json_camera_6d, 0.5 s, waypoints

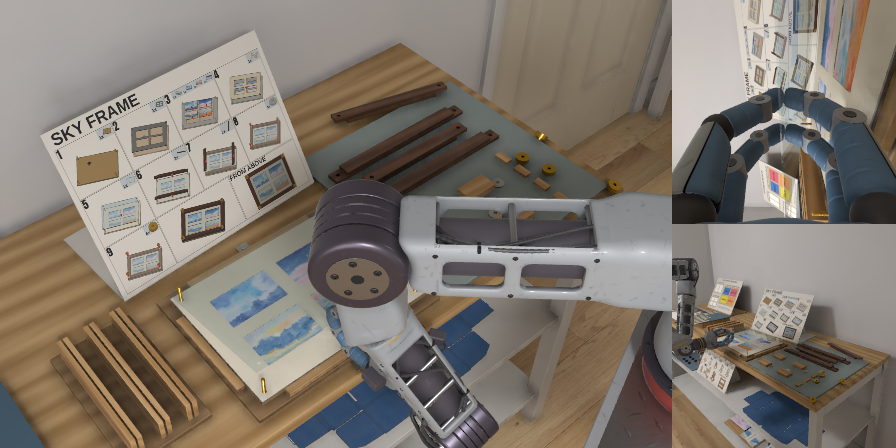R 12 130 1311, -63 -58 52, -2 68 74, 0, tips 19 -5 146, 18 6 146, -18 6 145, -18 -5 146. Base. Camera 1919, 0 -70 -72
{"arm": {"position": [0.012, 0.130, 1.311], "rotation": [0.776, -0.455, 0.436, -0.016, 0.678, 0.735], "gripper": 0.000, "thumb": [0.019, -0.005, 0.146], "index": [0.018, 0.006, 0.146], "middle": [-0.018, 0.006, 0.145], "ring": [-0.018, -0.005, 0.146]}, "base": [0.000, 0.000, 0.000]}

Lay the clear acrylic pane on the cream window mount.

{"arm": {"position": [0.014, 0.141, 1.317], "rotation": [0.776, -0.459, 0.433, 0.070, 0.745, 0.664], "gripper": 0.000, "thumb": [0.019, 0.025, 0.124], "index": [0.018, -0.036, 0.115], "middle": [-0.018, -0.031, 0.119], "ring": [-0.018, 0.037, 0.110]}, "base": [0.000, 0.000, 0.000]}
